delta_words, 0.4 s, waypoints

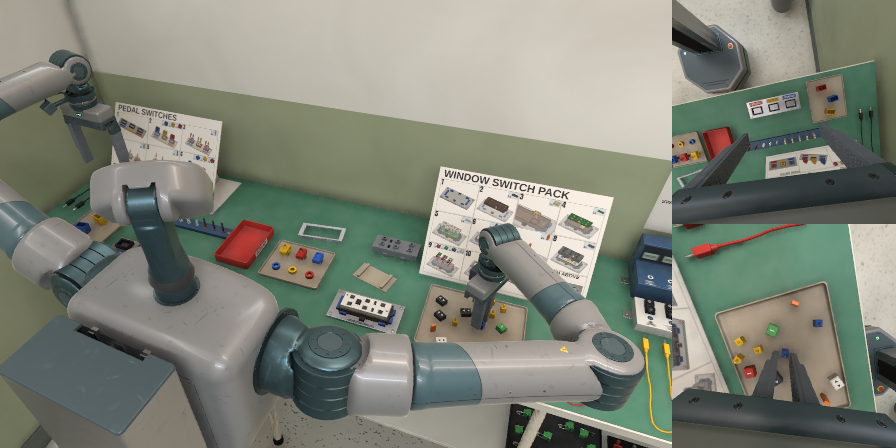R 329 965 772, 0 100 0, -71 0 -71, 20. L -625 691 1097, 0 100 0, -91 0 42, 128. Base. Camera 992, -2 64 77, 100 3 0

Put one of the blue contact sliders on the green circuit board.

R up 2 near 1 close 14 L right 0
